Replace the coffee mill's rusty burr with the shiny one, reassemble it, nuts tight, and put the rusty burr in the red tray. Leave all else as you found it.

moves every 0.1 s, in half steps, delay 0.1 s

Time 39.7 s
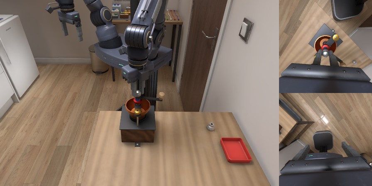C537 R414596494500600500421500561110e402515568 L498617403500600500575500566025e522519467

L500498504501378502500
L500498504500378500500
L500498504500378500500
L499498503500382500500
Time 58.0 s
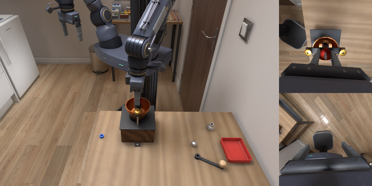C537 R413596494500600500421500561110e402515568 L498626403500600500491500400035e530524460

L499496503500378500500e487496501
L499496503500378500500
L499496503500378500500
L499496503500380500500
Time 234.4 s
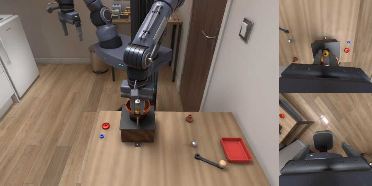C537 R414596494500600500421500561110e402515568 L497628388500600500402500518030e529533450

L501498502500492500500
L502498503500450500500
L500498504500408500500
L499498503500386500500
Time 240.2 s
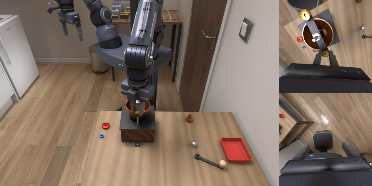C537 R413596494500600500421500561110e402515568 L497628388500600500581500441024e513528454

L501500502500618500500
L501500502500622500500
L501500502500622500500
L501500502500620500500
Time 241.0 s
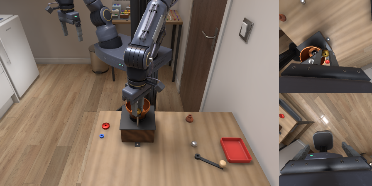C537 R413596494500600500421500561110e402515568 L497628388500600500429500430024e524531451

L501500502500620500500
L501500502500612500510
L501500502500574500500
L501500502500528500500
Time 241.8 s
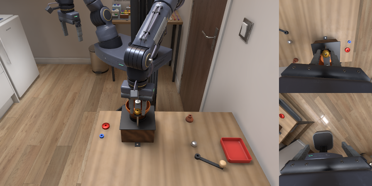C537 R413596494500600500421500561110e402514568 L498628388500600500402500519034e529533450

L499498503500452500500
L499498503500408500500
L499496503500382500500
L499496503500378500500
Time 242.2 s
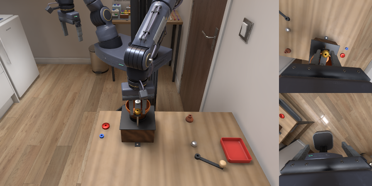C537 R414596494500600500421500561110e402514568 L498628388500600500401500487034e527532450

L499498503499378498500
L502498503499378498500
L502498503500380500500
L501498502500380500500
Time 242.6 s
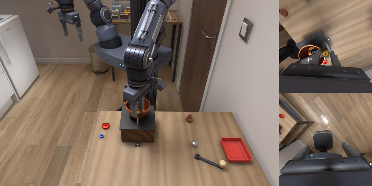C537 R413596494500600500421500561110e402514568 L498628388500600500454500411034e522530452

L499500503500378500500
L499498503500378500500
L499498503500380500500
L501498502500378500500
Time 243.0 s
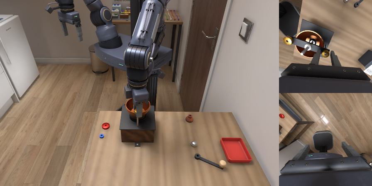C537 R413596494500600500421500561110e402514568 L498628388500600500538500407034e517529453

L501498502500380500500e463498507
L501498502500378500500
L499498503500378500500
L499498503500380500500
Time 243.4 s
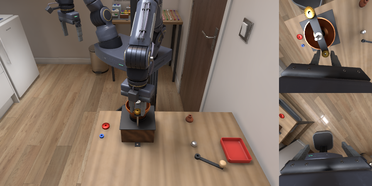C537 R413596494500600500421500561110e402515568 L498628388500600500595500469034e510528454

L501498502500380500500
L501498502500380500500
L499498503500380500500
L499498503500380500500
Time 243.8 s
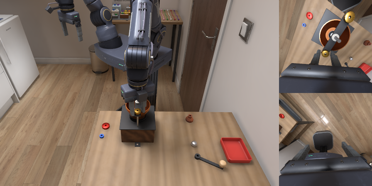C537 R413596494500600500421500561110e402515568 L498628388500600500586500551034e504529455

L502498503500380500500
L502498503500380500500
L499500503500380500500
L499500503500378500500
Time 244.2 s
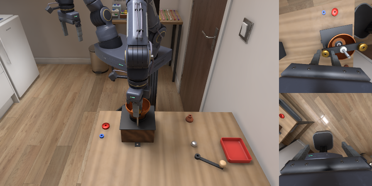C537 R413596494500600500421500561110e402515568 L498628388500600500517500599034e497530456

L501498502500380500500
L501498502500380500500e454520503
L501498502500378500500
L499498503500380500500
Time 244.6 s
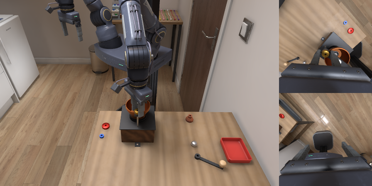C537 R413596494500600500421500561110e402515568 L498628388500600500444500583034e488533457

L502498503500382500500
L501498502500390500481
L501498502500426500500
hold
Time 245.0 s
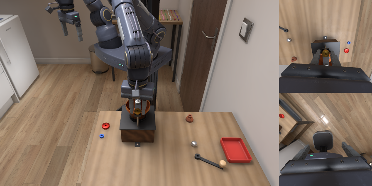C537 R413596494500600500421500561110e402515568 L498628388500600500400500507034e480537457

hold
hold
L501500502500500500500
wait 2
L501500502500548500500
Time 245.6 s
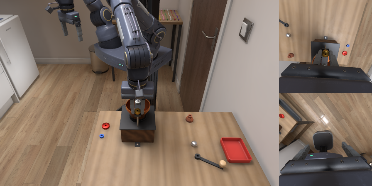C537 R413596494500600500421500561110e402515568 L497628388500600500400500502024e479537457

L501500502500596500500
L501500502500620500500
L501500502500618500500
L501500502500618500500
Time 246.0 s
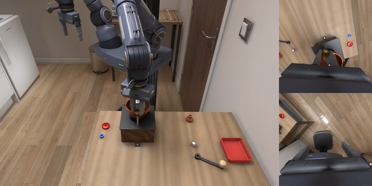C537 R413596494500600500421500561110e402515568 L497628388500600500410500544024e484534457

L501500502500620500500
L501500502500620500500e532488496
L501500502500622500500
L501500502500620500500
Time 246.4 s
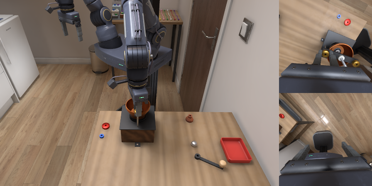C537 R413596494500600500421500561110e402515568 L497628388500600500485500599024e492531456

L501500502501618502500
L501500502501620502500
L501500502500622500500
L501500502500622500500
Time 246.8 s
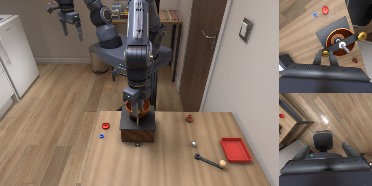C537 R413596494500600500421500561110e402515568 L497628388500600500556500583024e500529455

L501500502500622500500
L501500502500618500500
L501500502500620500500
L501500502500620500500
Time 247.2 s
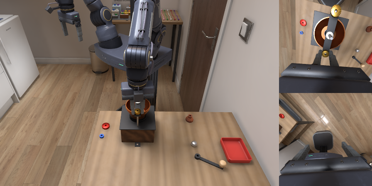C537 R413596494500600500421500561110e402515568 L497628388500600500600500501024e508528454

L501500502500620500500
L501500502500620500500
L501500502500620500500
L501500502500622500500
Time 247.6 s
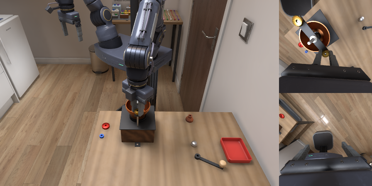C537 R413596494500600500421500561110e402515568 L497628388500600500566500425024e514529453

L501500502500622500500
L501500502500622500500e519506494
L501500502500620500500
L501500502500622500500
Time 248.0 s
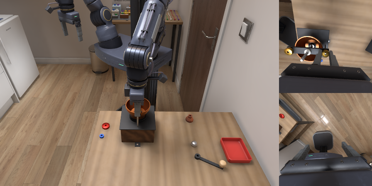C537 R413596494500600500421500561110e402515568 L497628388500600500497500400024e520529452

L501500502500620500500
L501500502500622500500
L501500502500620500500
L501500502500622500500
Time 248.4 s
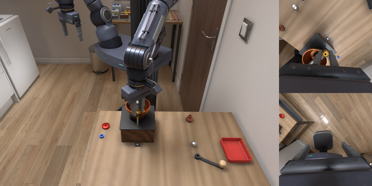C537 R413596494500600500421500561110e402515568 L497628388500600500422500437024e525531451

L499500503500616500500
L500500504500574500500
L500500504500532500500
hold
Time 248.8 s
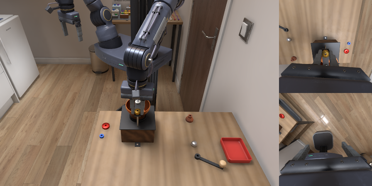C537 R413596494500600500421500561110e402515568 L497628388500600500401500516024e529533450

hold
L501500502500502500513
hold
hold
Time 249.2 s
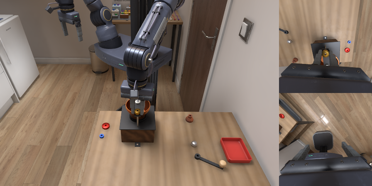C537 R413596494500600500421500561110e402515568 L497628388500600500402500518024e529533450

hold
L499494503
L499480503500494500500
L499462503500484500500
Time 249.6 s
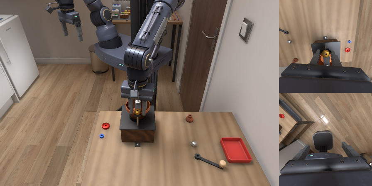C537 R413596494500600500421500561110e402515568 L498628388500600500402500519037e529533450

L500442509500460500500
L501428518500432500500
L500430537500408500500
L500442557500398500500
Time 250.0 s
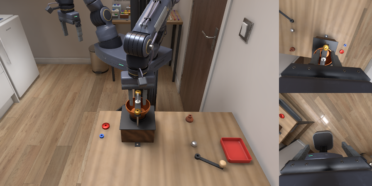C537 R414596494500600500421500561110e402515568 L498616390500600500401500483037e529528455

L500462571500394500500
L501480580500390500500
L500502582500392500500
L502518581502390499500
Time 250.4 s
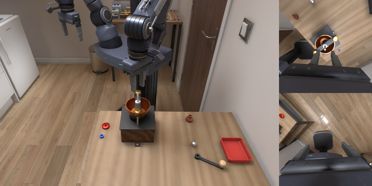C537 R413596494500600500421500561110e402515568 L498609405500600500441499419037e530519467

L501540568502390499500
L501556552500394500500
L501564531500406500500
L502562515500420500500
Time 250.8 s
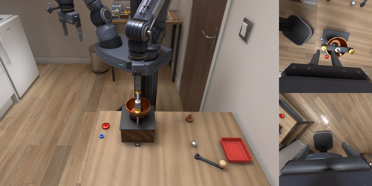C537 R413596494500600500421500561110e402515568 L498619417500600500513500401037e530516474

L500548504500450500500
L501530502500478500478
L501512502500494500500
hold
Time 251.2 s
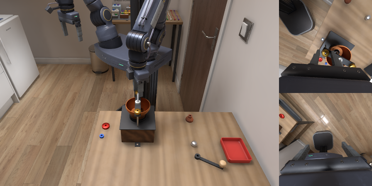C537 R413596494500600500421500561110e402515568 L498628418500600500542500409037e527517470

hold
hold
hold
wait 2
L499498503500550500500
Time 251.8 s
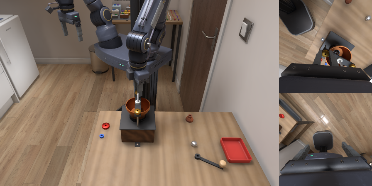C537 R413596494500600500421500561110e402515568 L498628418500600500543500410023e527517469

L499498503500598500500
L501498502500622500500
L501498502500614500500
L501498502500576500500
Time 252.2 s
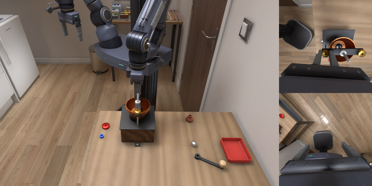C537 R413596494500600500421500561110e402515568 L498628418500600500490500401024e529518469

L499498503500532500500
hold
hold
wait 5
L499498503500530500500
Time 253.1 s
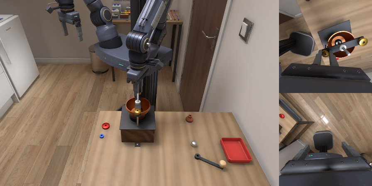C537 R413596494500600500421500561110e402515568 L498628418500600500457500409024e530518468

L499498503501554502500
L499498503500544500500
hold
hold
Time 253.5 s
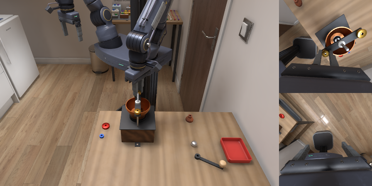C537 R413596494500600500421500561110e402515568 L498628418500600501439500421024e531519468

L499498503500502500513
hold
hold
hold
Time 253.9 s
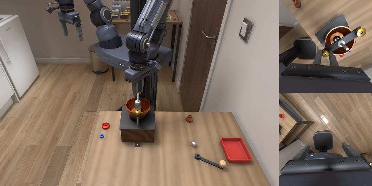C537 R413596494500600500421500561110e402515568 L498628418500600500436500423024e531519468

hold
hold
L501496502
L501480502500494500500
L498462501500482500510
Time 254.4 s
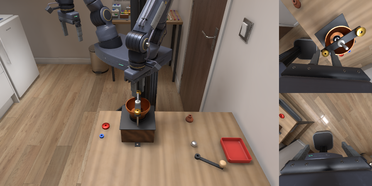C537 R413596494500600500421500561110e402515568 L498627418500600500436501423037e531519468

L488454500498454501500
L473460497500424500500
L448486488500400500500
L427514483500386500500
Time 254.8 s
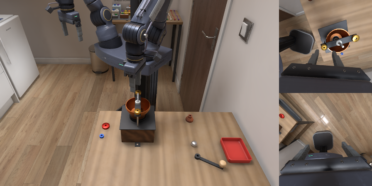C537 R414596494500600500421500561110e402515568 L494619417500600500470500405047e531517472

L417538482500380500500
L422548484500378500500
L430556486498382501500
L435562486498382501500
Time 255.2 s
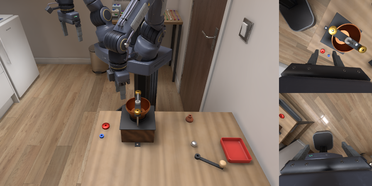C537 R413596494500600500421500561110e402515568 L478627413500600501551500414047e518521463

L438568487498380501500
L445572487500380500500
L454578491500380500500e407544481
L462582494498380501500
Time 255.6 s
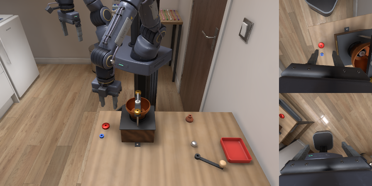C537 R413596494500600500421500561110e402515568 L465642410500600500598500483047e501528456

L472578495498384501500
L482574496498390501500
L492556498498414501500
L498536501498442501500
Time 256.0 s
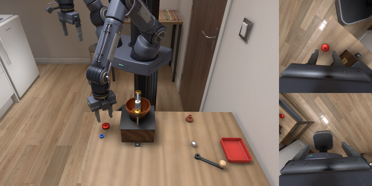C537 R413596494500600500421500561110e402515568 L460658409500600500581500558047e484538454

L501516502500470500500
hold
hold
hold
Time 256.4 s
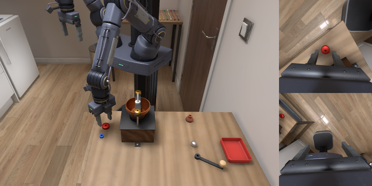C537 R413596494500600500421500561110e402515568 L460662409500600500569500573047e479542453

hold
hold
L503498501
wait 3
L501516502
L501534502
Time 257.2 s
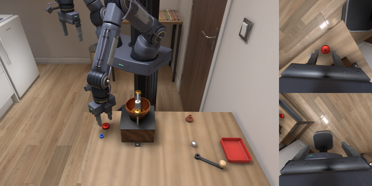C537 R413596494500600500421500561110e402515568 L460662409500600500569500573047e480542453

L501538502
L503528501
L501514502
L502504503
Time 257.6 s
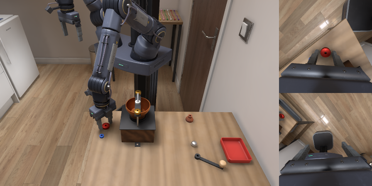C537 R413596494500600500421500561110e402515568 L460668409500600500569500573047e478546451

hold
L501498502498500501478
hold
L501498502500500500500
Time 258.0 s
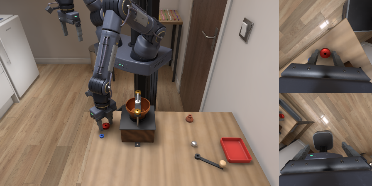C537 R413596494500600500421500561110e402515568 L460669409500600500569500573047e478546450

hold
hold
hold
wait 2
L501484502500496500500
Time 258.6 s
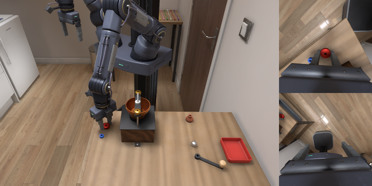C537 R413596494500600500421500561110e402515568 L460669409500600500569500573034e478546450

L503462501500490500500
L507428501500470500500
L515402498500446500500
L529386498500422500500
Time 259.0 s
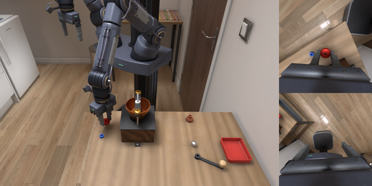C537 R413596494500600500421500561110e402515568 L461662409500600500561500579034e479541454

L541380496500406500500
L553378493500394500500
L562384493500392500500
L569390492502394499500
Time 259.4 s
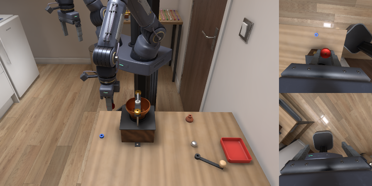C537 R413596494500600500421500561110e402515568 L470635407500600500492500600034e483528466

L575394491502394499500
L583400488499392498500
L583410488499394498500
L575428491500402500500
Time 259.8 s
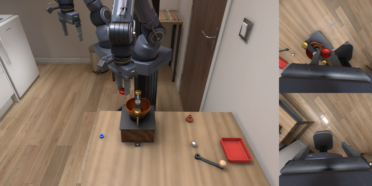C537 R413596494500600500421500561110e402515568 L484616405500600500432500573034e488520475

L560448492500412500500
L543472495502434499500
L526488497502458499500e481510495
L513496499500480500500e483510498
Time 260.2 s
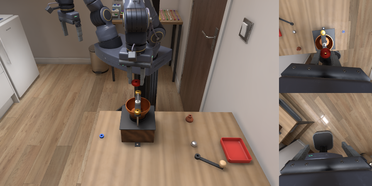C537 R413596494500600500421500561110e402515568 L497604403500600500401500517034e489519477

L504498503e491504500
hold
hold
L501500502
hold
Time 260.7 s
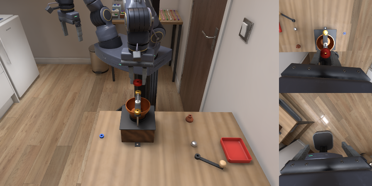C537 R413596494500600500421500561110e402515568 L498604403500600500401500511034e487520476

L501500502
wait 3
L501514502e483512494
L501530502e469520490
L501548502499500498500
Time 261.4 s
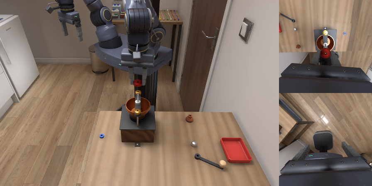C537 R413596494500600500421500561110e402515568 L498605403499600500401499511034e486521476

L501552502
L501544502
L501526502
L501512502
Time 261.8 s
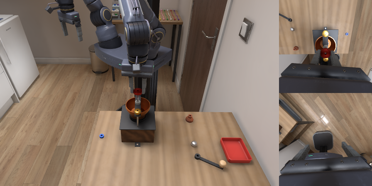C537 R413596494500600500421500561110e402515568 L498615403500600500401500511034e481524473

hold
hold
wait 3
L499496503
hold
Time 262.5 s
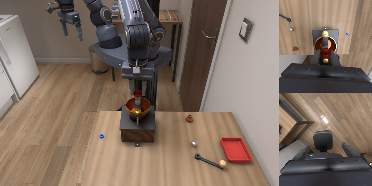C537 R413596494500600500421500561110e402515568 L498617403500600500401500511034e481525472

hold
hold
L501518502500500500504
L501536502
L501542502
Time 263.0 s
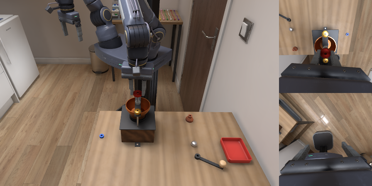C537 R413596494500600500421500561110e402515568 L497618403500600500401500511034e481525472

L501532502500508500500
L502516503500548500500
L502504503500590500500
L501498502500614500500
